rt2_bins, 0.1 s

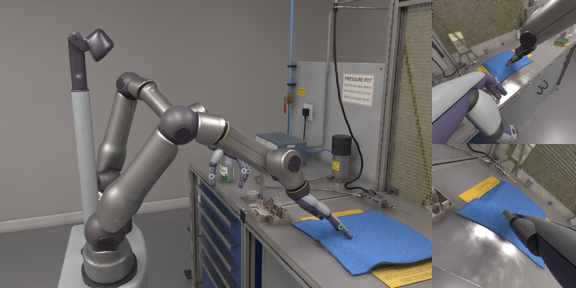R 570 -324 930, -15 -1 -99, 99 0 -15, 35, tips 61 114 82, 33 159 105, 5 172 108, -22 161 106. L 397 -113 1046, -15 -35 -92, -96 29 5, 70, tips 16 -8 137, 26 -94 138, 5 -94 138, -16 -95 134. Camera 70 -1231 1443, 25 94 -23, 97 -26 -1

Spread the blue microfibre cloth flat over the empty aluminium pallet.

0 128 128 128 128 128 128 208 128 128 128 128 128 128 128 128 128 128 128 128 128 128 128 128 128 128 87 128 128 128 128 128 128 128 128 128 128 128 128
